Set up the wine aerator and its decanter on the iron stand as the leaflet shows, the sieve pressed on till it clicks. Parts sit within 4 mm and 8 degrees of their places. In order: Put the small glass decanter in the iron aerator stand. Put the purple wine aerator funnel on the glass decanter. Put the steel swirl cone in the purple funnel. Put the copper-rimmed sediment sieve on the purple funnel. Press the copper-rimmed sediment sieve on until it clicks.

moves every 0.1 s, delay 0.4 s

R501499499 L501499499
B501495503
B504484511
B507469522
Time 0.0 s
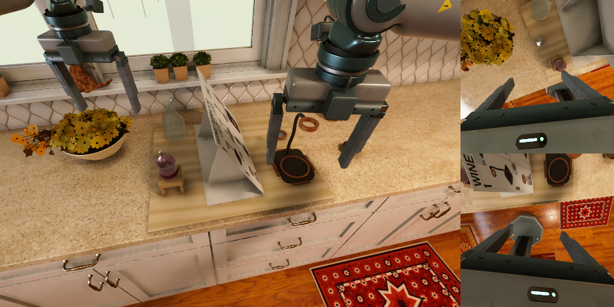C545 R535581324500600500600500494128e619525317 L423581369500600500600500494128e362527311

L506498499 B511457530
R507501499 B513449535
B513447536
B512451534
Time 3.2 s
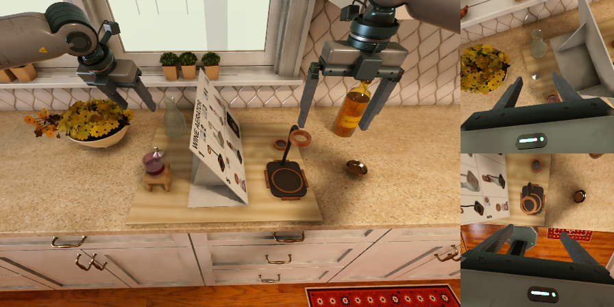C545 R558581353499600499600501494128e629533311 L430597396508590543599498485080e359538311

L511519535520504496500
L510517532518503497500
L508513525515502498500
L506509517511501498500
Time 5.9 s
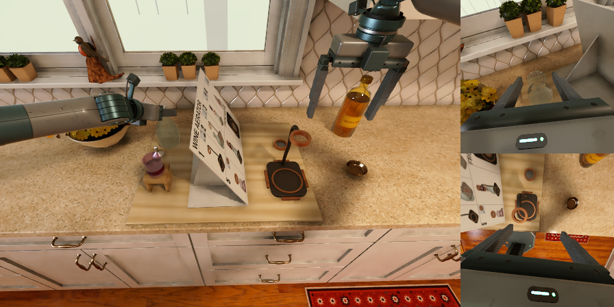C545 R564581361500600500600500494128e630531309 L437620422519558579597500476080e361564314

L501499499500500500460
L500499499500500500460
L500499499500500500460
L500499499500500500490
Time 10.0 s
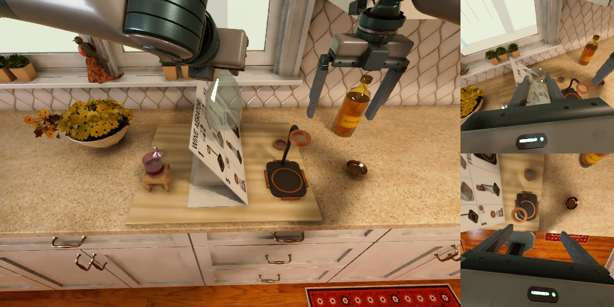C545 R564581361500600500600500494128e630531310 L498557369519557580597500477041e399511331

L527552473
L527552473e560520510
L527552473e564508503
L528552475e565508499
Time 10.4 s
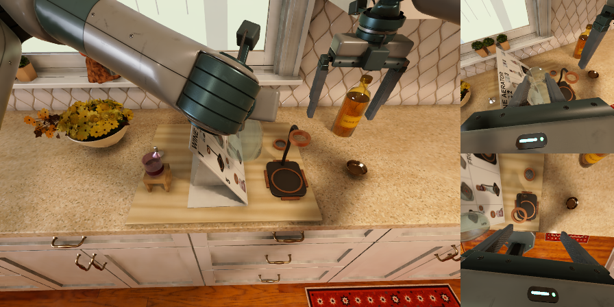C545 R564581361500600500600500494128e629531309 L510574358519557580597500477041e420515339

L529551479e563512496
L533550490e556515495
L536545504e544520496
L537534522
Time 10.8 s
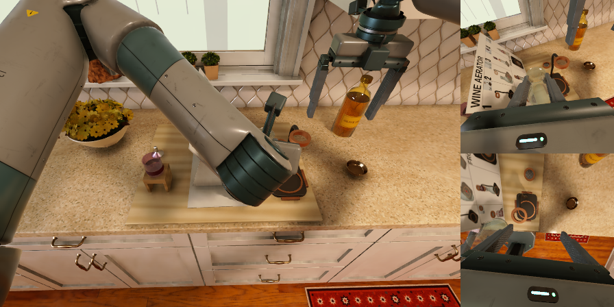C545 R564581361500600500600500494128e629531309 L520594349520557580597500476041e442523343

L536522537
L533510547e496517505
L528503549e493515505
L521498541
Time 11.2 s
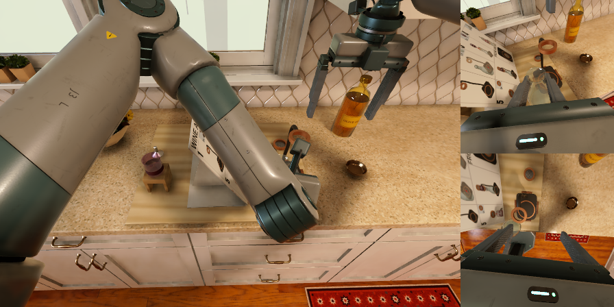C545 R564581361500600500600500494128e629531310 L532612347519557580597500477041e464528342

L514496530
L507496515
L502496506
hold
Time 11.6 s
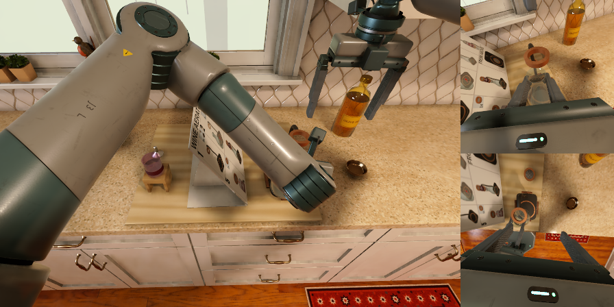C545 R564581361500600500600500494128e629531309 L545617363519558579597500477041e467535342

hold
hold
hold
hold
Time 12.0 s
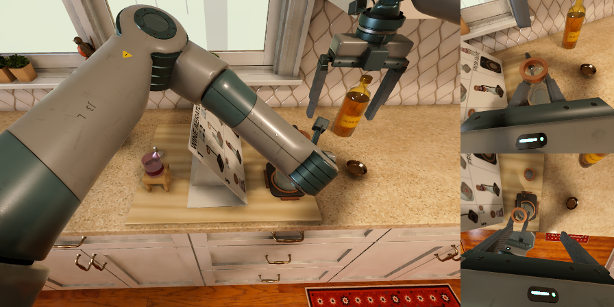C545 R564581361500600500600500494128e629531309 L548617369519558579597500476041e466535342

L498498499
L497498498
hold
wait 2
L499500500503500499500
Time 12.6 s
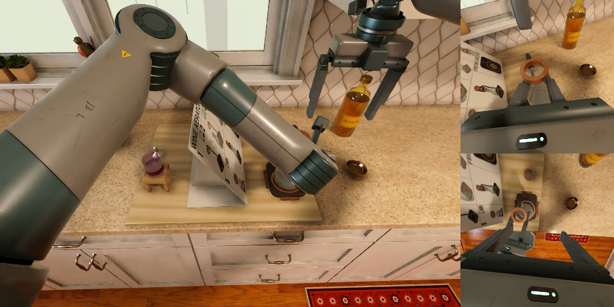C545 R564581361500600500600500494128e629531309 L548617370519558579597500476041e466535342

L500502500505500499500
L499504499505500499500
L499505499
L499505498
L499504498
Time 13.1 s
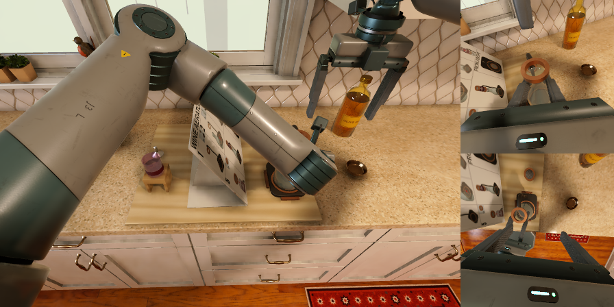C545 R564581361500600500600500494128e629531309 L547616369519558579597500476041e466535342

L499502498
hold
hold
hold
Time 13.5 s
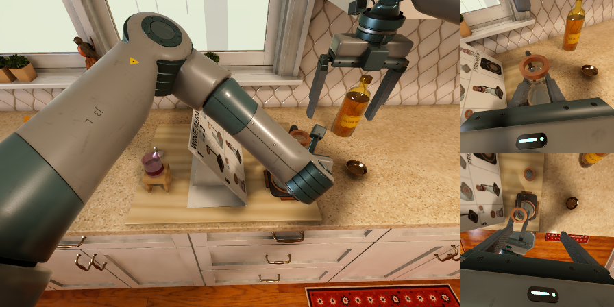C545 R564581361500600500600500494128e629531309 L547619370520553582597500476041e468538342

L499499499500500500540
L499499499500500500540
L499499499500500500540
L498499499500500500524
hold
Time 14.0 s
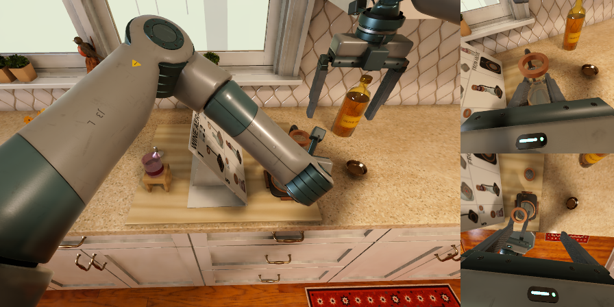C545 R564581361500600500600500494128e629531309 L548620370520553582597500476041e468539343

hold
R500499495 L498496494
R503499488 L496491486
R507498477 L491482475
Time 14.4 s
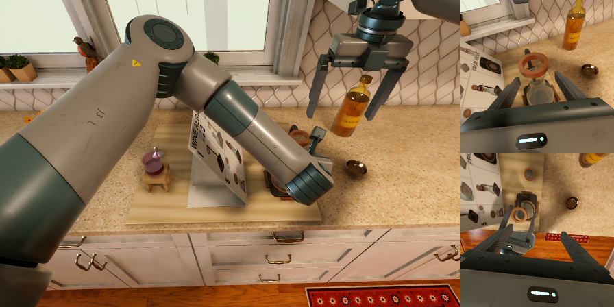C545 R564581361500600500600500494128e629531310 L548620370520554582597500476094e468539343

R512498467 L484474464499500500500
R516498458 L472468464497500501490
R517498452 L459467471493501502500
R517499452e526503469 L449467481490501503500
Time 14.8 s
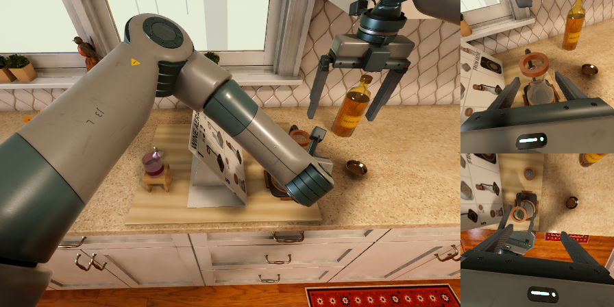C545 R564581359500600500600500494128e630531308 L547619368520554582597500476094e468538342

R515499455e524502469 L443468486488502504500
R513499463 L441468490488502504500
R510499472 L441468493488502504500
R506499482 L442468497488501504500
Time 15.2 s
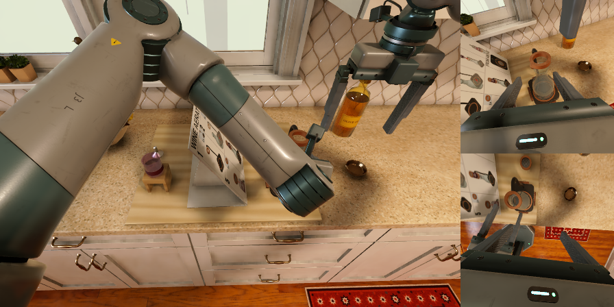C545 R569581346500600501600500494128e638532300 L538609357520557580597500476084e462529342

R502499490 L442469501488501504500
L442470506488501504500
L442471510488502504500
R499498499 L443471513488502504500e426489468
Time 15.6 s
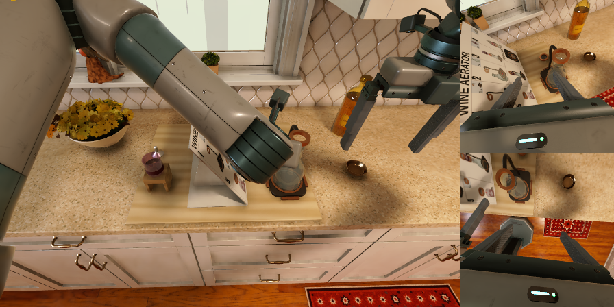C545 R575581332500600501600500494128e646533290 L519597353519568570596501473084e437516341

L443471514488502504500e433493466
L444471515489501504500e440497467
L444472515489501504500e447502469
R499499499 L442476516488502504500
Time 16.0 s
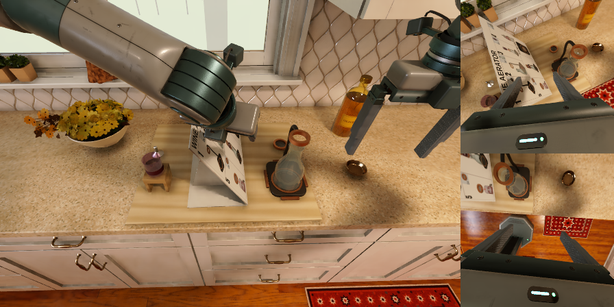C545 R576581330500600500600500494128e647533288 L498587355517579559596502471084e408508333

L440484515486502505500
L440500513485502505500
L444519510485502506500e474522491
L451537506485502506500e482525498
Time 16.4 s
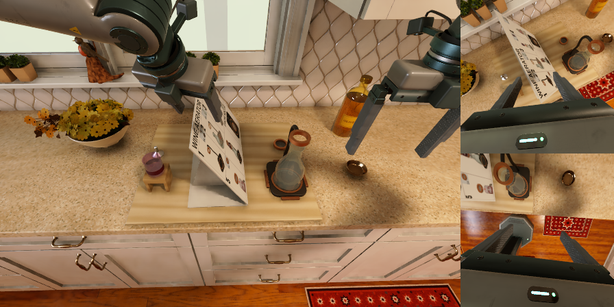C545 R576581330500600500600500494128e648533288 L478577361514587547595502468084e385507321

L461549501487502505500e488527503
L468556498488502505500e493528507
L473559497489502505500e496528509
L476559497489502504500e499528511
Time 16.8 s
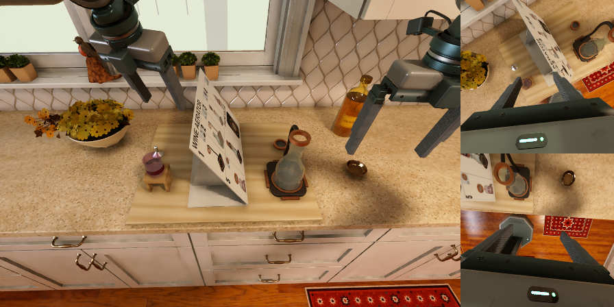C545 R576581330500600500600500494128e648533289 L457575366510595530594501465084e372513314

L480558497489502504500e501528512
L485551496491501503500e504524512
L492540497494501503500
L497524497496501502500
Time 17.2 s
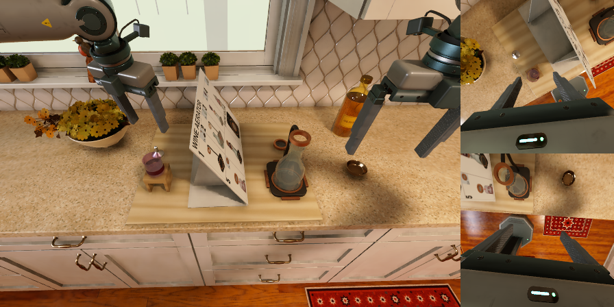C545 R576581330500600500600500494128e648533288 L444595367505599513593501462084e368523315

L499511498
hold
L500499499
hold
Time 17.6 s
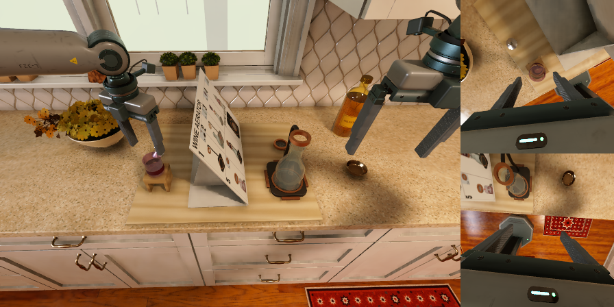C545 R576581330500600500600500494128e648533288 L439614366501600501592500460084e368531318

hold
hold
hold
L501499499
hold
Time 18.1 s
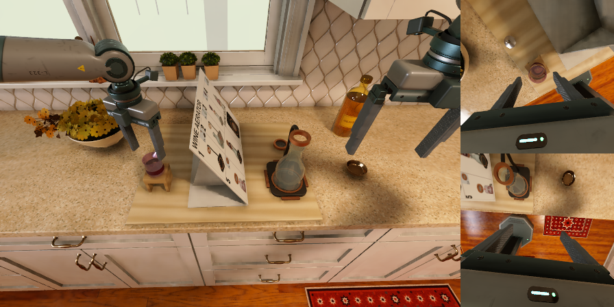C545 R576581330500600500600500494128e648533288 L438617366500600499592500460084e369533320

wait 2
L500506499
L500514498
L500521498
L499524498
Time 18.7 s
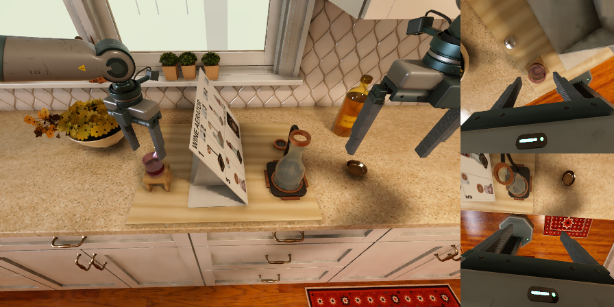C545 R576581330500600500600500494128e648533288 L439617366500600499592500460084e369533320

L499525499
L500525498
L500522499e502509504
L500517498
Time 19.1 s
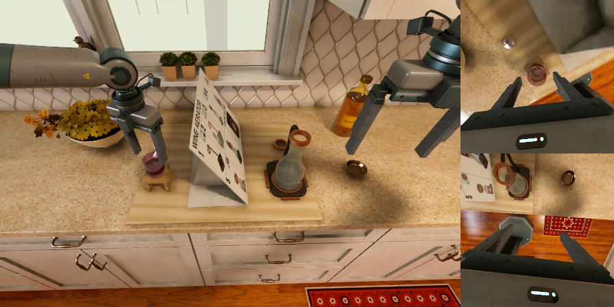C545 R576581330500600500600500494128e648533288 L439622366500600499592500460084e369535320

L500510499
hold
hold
L500499499500500500460
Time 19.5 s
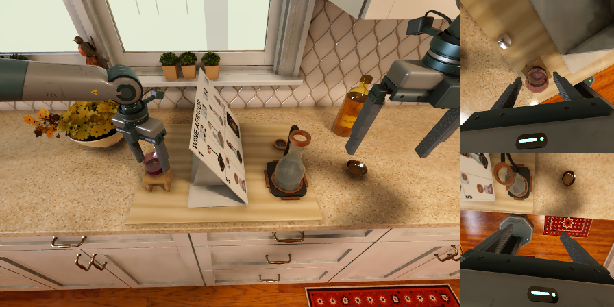C545 R576581330500600500600500494128e648533288 L439631366500600499592500460084e370539322

L500499499500500500460
L500499499500500500460
L500499499501500500460
L500499499501500500490
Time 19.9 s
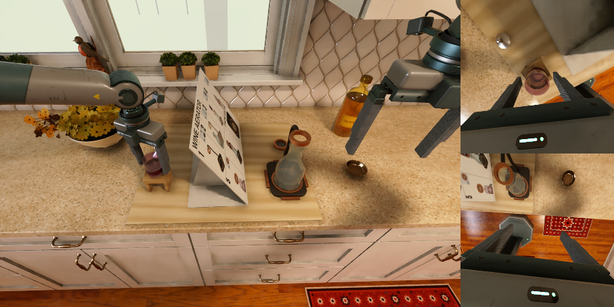C545 R576581330500600500600500494128e648533288 L439633366500600499592500460084e370540322

L499499499500500500490
L499499499500500500490
hold
hold
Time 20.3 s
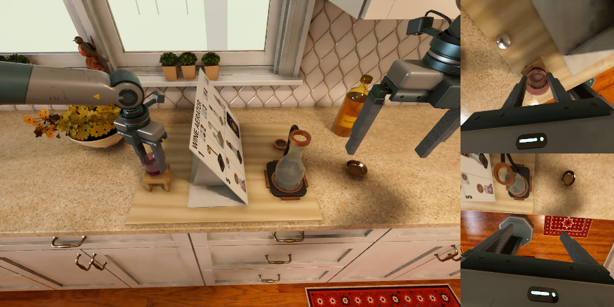C545 R576581330500600500600500494128e648533288 L439633366500600500592500460055e370540322

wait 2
L500489499
L500477499
L500460499
L500448498e500475494
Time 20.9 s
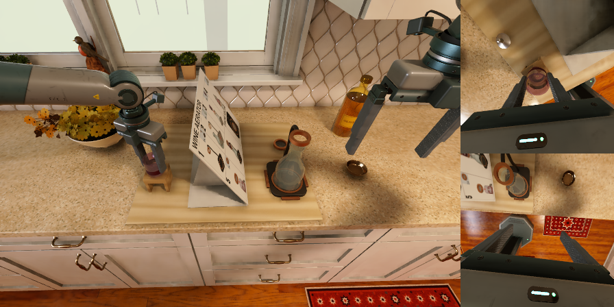C545 R576581330500600500600500494128e648533288 L439633366500600500592500460055e370540322

L502440499e502471494
L505437499e504471495
L511437499e510471499
L517438499e515470502
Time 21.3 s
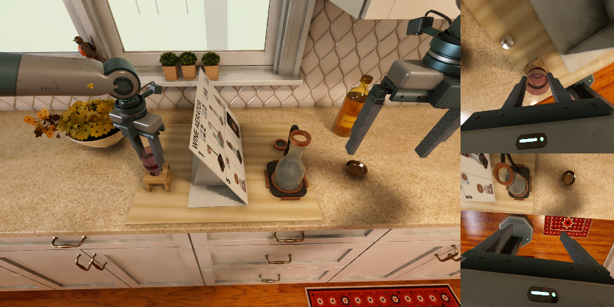C545 R576581330500600500600500494128e648533288 L439624366500600500592500460055e369537321

L522440499e521469505
L525441499e523470506
L527441499e526470506
L529443499e529470507
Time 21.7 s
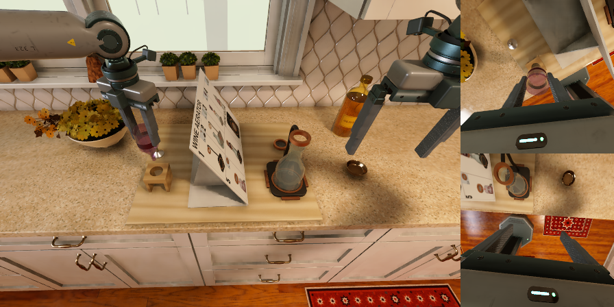C545 R576581330500600500600500494128e648533288 L441602366500600500592500460055e370527319

L535447499e534471509
L541452499e539473511
L548459500e544476513
L553466500e548478513
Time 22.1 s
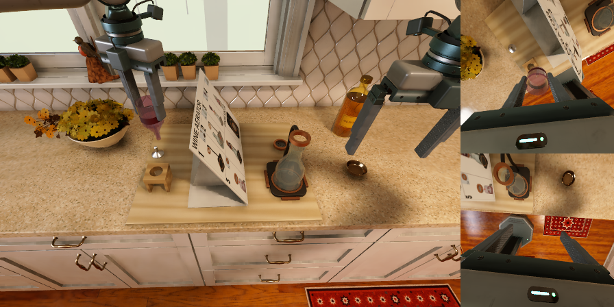C545 R576581330500600500600500494128e648533288 L450580366500600500592500460055e377515320

L557473500e552482514
L560480499e554485514
L561487499e555490514
L562492499e557493514
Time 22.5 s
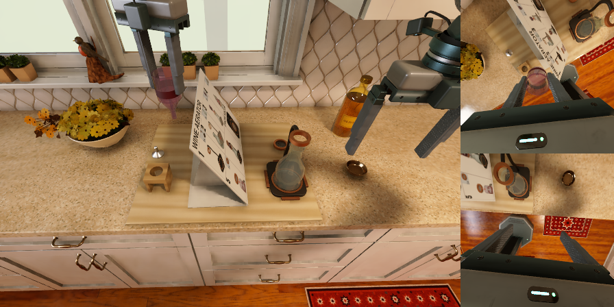C545 R576581330500600500600500494128e648533288 L466564366500600500592500460055e390505323

L562498499e557498513
L562503499e558501512
L562509499e558505510
L561513500e558508508
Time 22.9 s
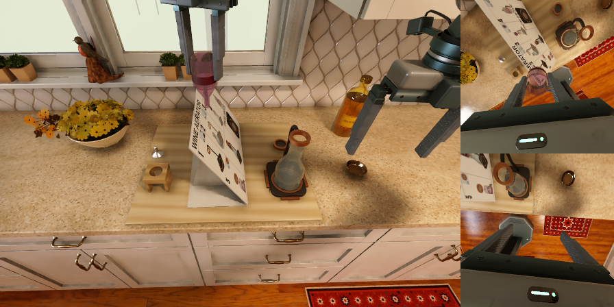C545 R576581330500600500600500494128e647533288 L487557366499600499592500460055e409498327

L559517500e557512507
L558520500e557515506
L558521499e558518504
L557521499e558520502
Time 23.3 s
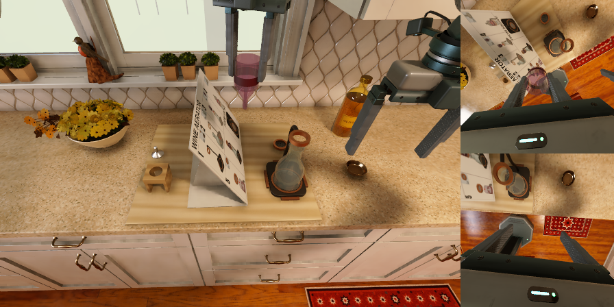C545 R576581330500600500600500494128e647533288 L510559366499600499592501460055e430498331

L550521499e551520500
L540520500e542519499
L525519500
L513518499
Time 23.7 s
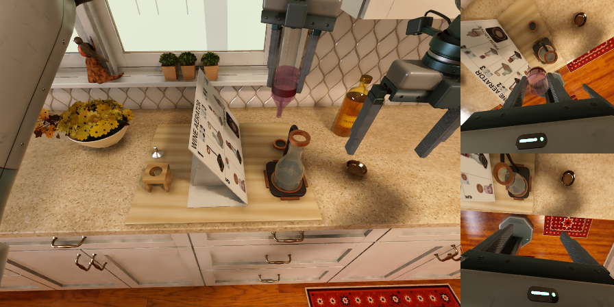C545 R576581330500600500600500494128e647533288 L532566366499600499592500460055e451502333

L504517499
L501516498
L499510498
hold
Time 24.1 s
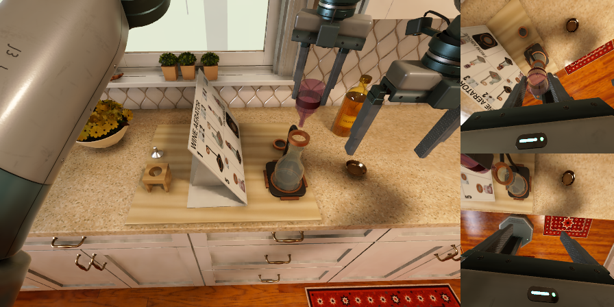C545 R576581330500600500600500494128e646533289 L546574367499600500592501460055e466508333

L499500499
hold
hold
hold
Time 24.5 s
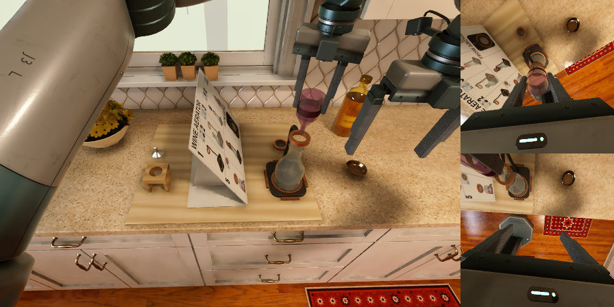C545 R576581330500600500600500494128e647533289 L547579366500600500592500460055e468511334

hold
L497499498
hold
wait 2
L497506499
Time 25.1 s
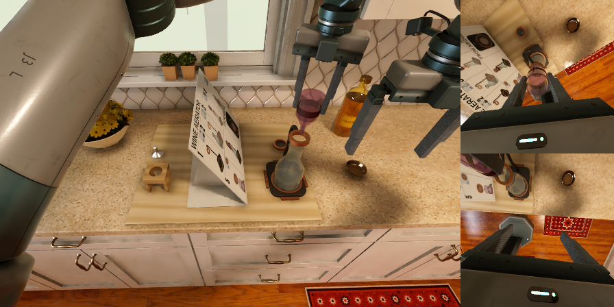C545 R576581330500600500600500494128e647533288 L547579367500600500592500460055e468511334

L497513498
L497521498
L498524498
L499525499
L499525499
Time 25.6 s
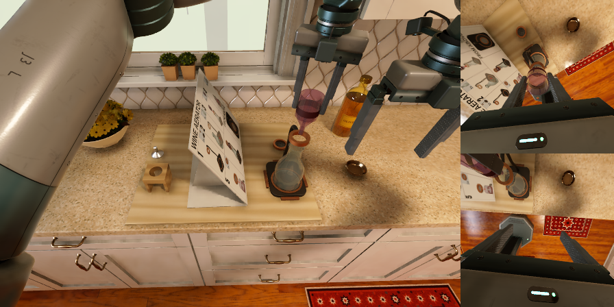C545 R576581330500600500600500494128e647533289 L547580367500600500592500460055e467511335

L499521498e501511503
L498516498e503509503
L498512498e502507502
L499508499
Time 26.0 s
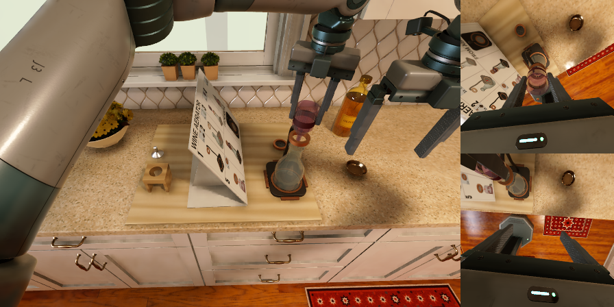C545 R576581330500600500600500494128e647533288 L546589366500600500592500460055e466516337

L499504499
hold
hold
L498500499500500500525
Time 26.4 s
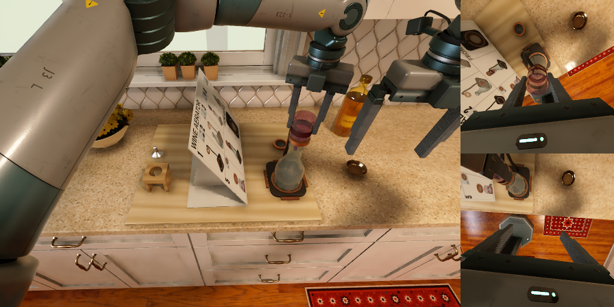C545 R576581330500600500600500494128e647533288 L546596366500600500592500460055e466518338

hold
hold
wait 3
L499497498
L499488498
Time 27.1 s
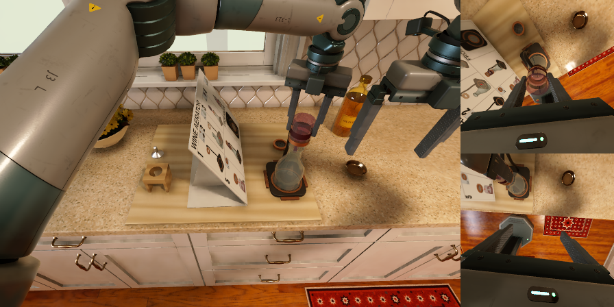C545 R576581330500600500600500494128e647533289 L546597366500600499592500460055e466519338

L499476498
L497460499
L492451500
L473457502500499500500
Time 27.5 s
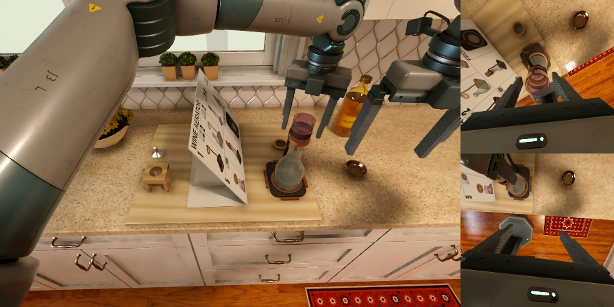C545 R576581330500600500600500494128e647533288 L546597366500600499592500460080e466519338

L454472504500498500460e460483501
L439487506e446487504
L434495507500498500500e442492504
L433498507500498500500e442496503
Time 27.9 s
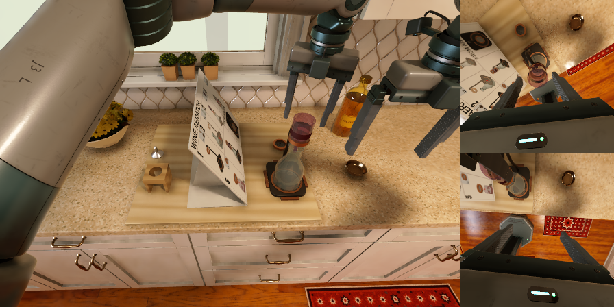C545 R576581330500600500600500494128e647533288 L546585366500600500592500460080e466514336

L435500506499498500500e443500501
L435500505499498500500e444501498
L434500506e445502496
L433501506500498501500
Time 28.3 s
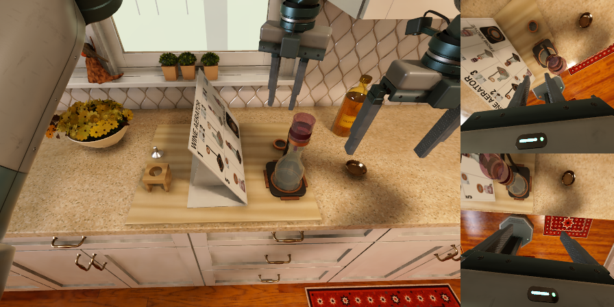C545 R576581330500600500600500494128e647533289 L527578369500600500592500462040e447508337

L433504506500498501500
L434507506500497500500
L435510506e450510489
L435512505499498500500
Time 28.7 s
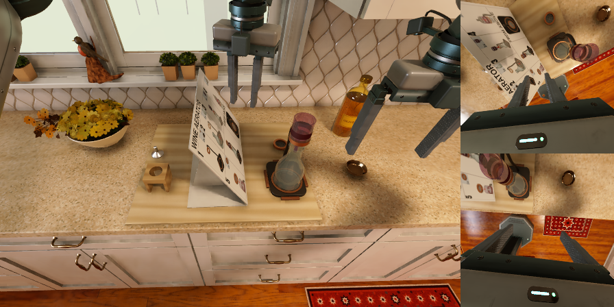C545 R576581330500600500600500494128e647533288 L504578372501600500593499464040e426507336

L436514505499498501500
L437518506500498501500
L439522508500498501500e460518487
L442528511500498500500e466520489
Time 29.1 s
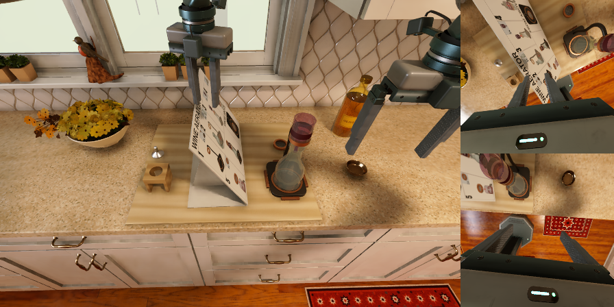C545 R576581330500600500600500494128e647533288 L480581375501600500594499467040e405509332

L447533514500498500500
L453540518500497501500
L460544522
L467548526500498501500
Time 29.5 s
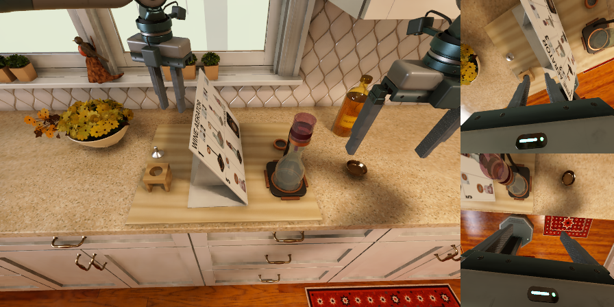C545 R576581330500600500600500494128e648533288 L458587378500600500595500469040e388515327

L473550528501498500500
L477552529501498500500e506530513
L479553529501498500500e510529514
L482552526501498500500
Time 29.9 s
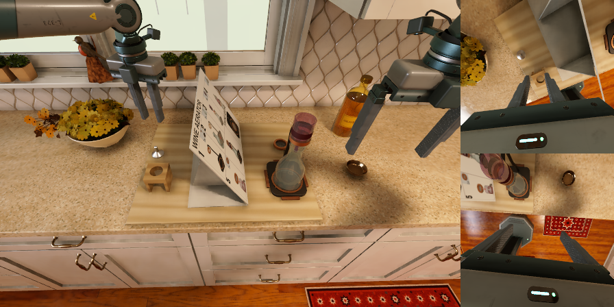C545 R576580330500600500600500494128e648533288 L441601384500600499596499472040e380524325

L485551521501498500500
L491542513501498501500
L496531506
L500516501
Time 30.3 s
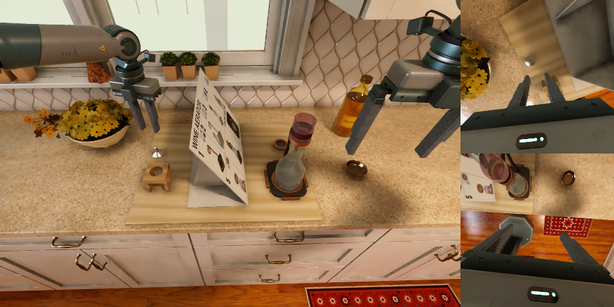C545 R576581330500600500600500494128e648533288 L431620395500600499597499474040e380535329

L500506500
hold
L500499499
hold
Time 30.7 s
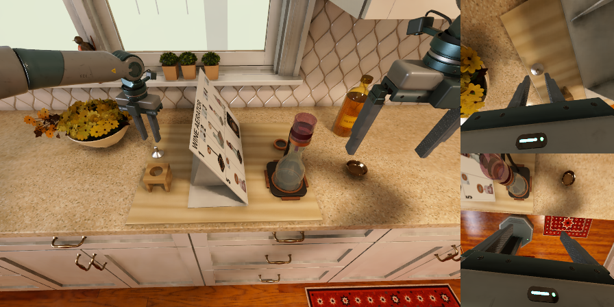C545 R576581330500600500600500494128e648533288 L427635400500600499597500476040e383544332

L500500499
L500506499
L500512499
L501519499
L501522499
